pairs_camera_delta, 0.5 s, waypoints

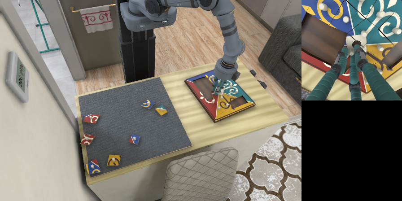R 361 -54 1139, 0 59 81, 97 -19 14, 18. Base. Camera 921, 0 -59 -81

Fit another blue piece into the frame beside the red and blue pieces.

position x=+0 y=-25 z=-35 grip=+26
